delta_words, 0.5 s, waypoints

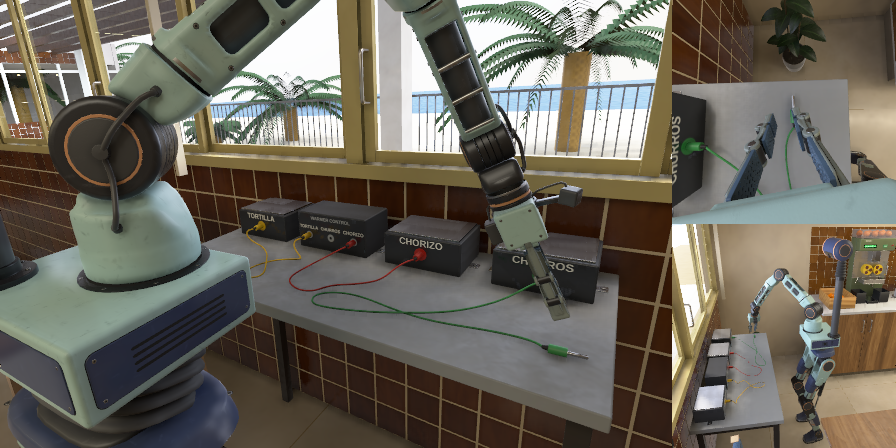R 339 348 591, 40 91 -15, -34 0 -94, 28. Base. Camera 1238, -2 31 95, 100 6 0

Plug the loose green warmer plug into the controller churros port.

R left 2 down 7 near 12 cw 12 B500500500
